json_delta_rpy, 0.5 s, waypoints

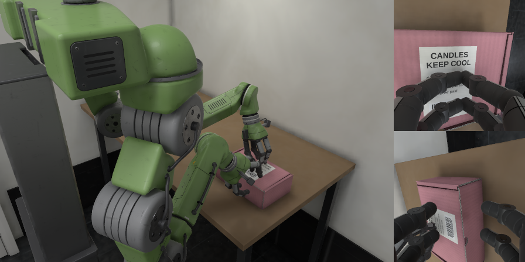R 445 -84 920, 67 3 -74, -74 4 -67, 50, tips 18 -33 147, 18 33 147, -18 33 147, -18 -33 147. L 580 -6 893, 2 -37 -93, 3 -93 37, 0, tips 18 6 147, 18 -3 144, -18 -1 145, -18 8 148. Base. Camera -160 -624 1541, 52 70 -49, 81 -59 0

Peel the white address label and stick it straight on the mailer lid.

{"right": {"position": {"x": -14.7, "y": -62.0, "z": 15.3}, "rotation": {"roll": -0.3, "pitch": 0.1, "yaw": -0.3}, "thumb": {"thumb_x": 0.0, "thumb_y": -0.2, "thumb_z": 0.0}, "index": {"index_x": 0.0, "index_y": 0.4, "index_z": -0.1}, "middle": {"middle_x": 0.0, "middle_y": -0.3, "middle_z": 0.4}, "ring": {"ring_x": 0.0, "ring_y": -0.3, "ring_z": -0.1}}, "left": {"position": {"x": -4.1, "y": -0.7, "z": -23.1}, "rotation": {"roll": 0.0, "pitch": 0.3, "yaw": -0.1}, "thumb": {"thumb_x": -0.1, "thumb_y": -10.8, "thumb_z": -4.9}, "index": {"index_x": 0.0, "index_y": 8.6, "index_z": -3.5}, "middle": {"middle_x": 0.0, "middle_y": 8.9, "middle_z": -5.0}, "ring": {"ring_x": 0.0, "ring_y": -17.0, "ring_z": -8.0}}, "base": {"forward": -0.2, "left": 0.0, "turn_left": 0.0}}
